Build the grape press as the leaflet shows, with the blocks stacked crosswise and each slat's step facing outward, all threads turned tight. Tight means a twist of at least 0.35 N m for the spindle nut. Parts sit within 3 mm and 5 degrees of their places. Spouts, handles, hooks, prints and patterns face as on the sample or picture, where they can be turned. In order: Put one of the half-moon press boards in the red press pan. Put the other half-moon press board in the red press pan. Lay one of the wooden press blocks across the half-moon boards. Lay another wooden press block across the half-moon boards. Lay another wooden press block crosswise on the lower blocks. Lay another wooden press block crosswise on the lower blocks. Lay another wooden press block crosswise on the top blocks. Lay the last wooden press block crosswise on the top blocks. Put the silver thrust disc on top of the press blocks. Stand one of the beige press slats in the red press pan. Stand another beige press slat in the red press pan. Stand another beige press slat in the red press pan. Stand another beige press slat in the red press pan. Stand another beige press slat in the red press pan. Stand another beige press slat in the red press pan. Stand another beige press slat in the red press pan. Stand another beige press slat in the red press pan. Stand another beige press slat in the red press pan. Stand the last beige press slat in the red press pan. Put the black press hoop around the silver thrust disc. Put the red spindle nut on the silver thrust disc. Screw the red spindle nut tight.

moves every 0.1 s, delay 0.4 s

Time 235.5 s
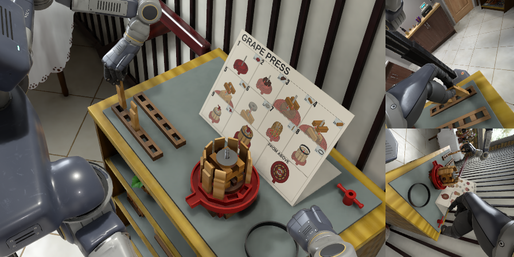C547 R567719380547582533442500581029t515516625i515577625m506543574r490541566l479539560e493695316 L453736523500600500581500559002t515464624i526449626m508446625r491460561l479461554e406668537

L542483475500483499500e530505490
L541483476499483499500t506471487i498517493r500499499l500499499e530503488
L541483476499483500500
L541483474500483500500i499519492m499513493r500499499
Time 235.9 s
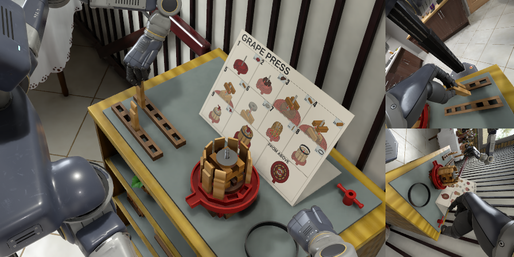C547 R567719380547582533442500581029t515516625i515577625m506543574r490541566l479539560e493695316 L469729513499600501568500574002t514464624i525449625m507445625r490460558l479460552e416665534

L540484472500482499500e526498483
L538483471501482499500
L536482470501482499500t504471487r500498499
L534482467500482499500e520506485
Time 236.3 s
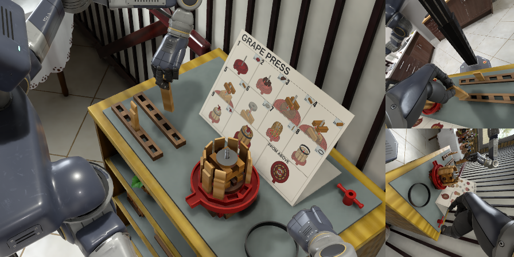C547 R567719380547582533442500581029t515516625i515577625m506543574r490541566l479539560e493695316 L490720501499600500544501590002t515463624i521446626m506447625r490459557l478458551e432667526

L532483465500482499500e519503484
L530484463500482499500e518500483
L528483462500482499500e516500483
L527483461500481499500e517497481
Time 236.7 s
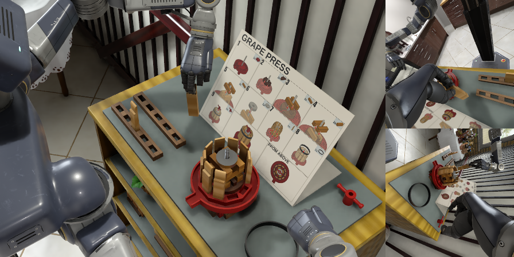C547 R567719380547582533442500581029t515516625i515577625m506543574r490541566l479539560e493695316 L508713487499600500518500598002t515463624i521446626m505447625r490457556l478458551e442666519

L526483460500481499500e515493479
L526482459500482499500e515494476
L526483459500482499500e519496472
L527485459500482500500e518495467
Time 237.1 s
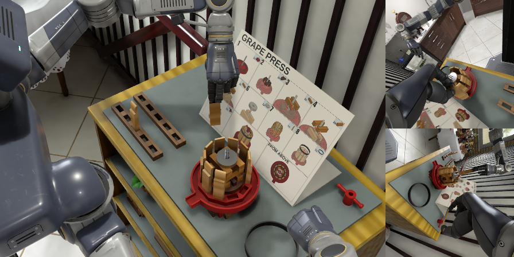C547 R567719380547582533442500581029t515516625i515577625m506543574r490541566l479539560e493695316 L521706471499600500491500600002t514463624i521446626m505447625r490457556l478458551e449665511

L527489460500483499500t503471487m500512494e517495465
L524500463500484499500e514499469
L520513469500485499500e512504476
L514527479500486499500e507509490
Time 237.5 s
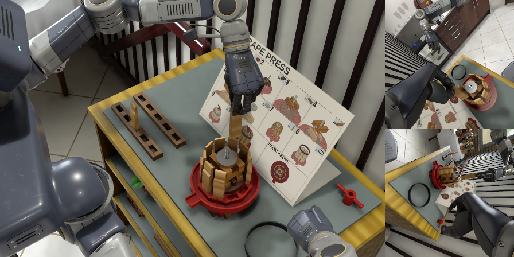C547 R567719380547582533442500581029t515516625i515577625m506543574r490541566l479539560e493695316 L533699453499600500464500593002t514463624i521446626m505447625r490457556l478458551e456663499

L507539488500486499500e503512503
L501547496500485500500e499511511
L496550501500486500500e497512515
L492544504500488499500e496510516
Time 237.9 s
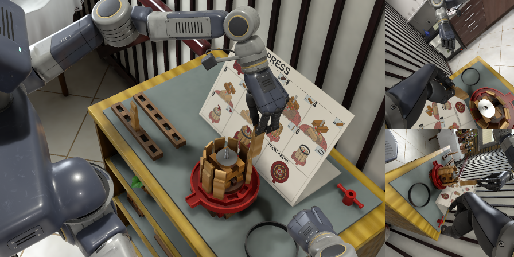C547 R567719380547582533442500581029t515516625i515577625m506543574r490541566l479539560e493695316 L544701437500600500443500582002t514463624i521446626m504446625r490457556l478458551e461663489

L489536506500490499500t503472487e495505514
L487523509500493500500e493500513
L487512510500496500500e493498512
L491504507
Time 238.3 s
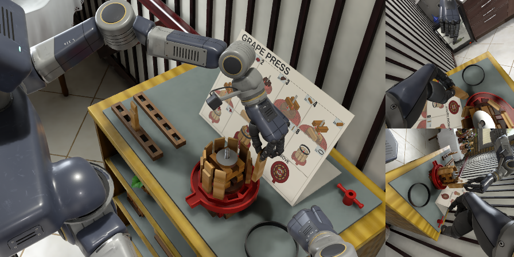C547 R567719380547582533442500581029t515516625i515577625m506543574r490541566l479539560e493695316 L545721435499600500427499568002t514463624i521446626m504446625r490457556l478458551e460668495

hold
hold
hold
hold
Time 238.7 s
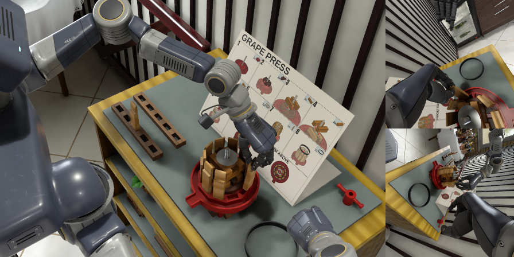C547 R567719380547582533442500581029t515516625i515577625m506543574r490541566l479539560e493695316 L540730439500600500421500561002t513463624i521447626m504446625r490457556l478458551e457667500

L496499501496498499500
L494500503493497497500t502472488
L494500504494497497500
L494500503496498498500
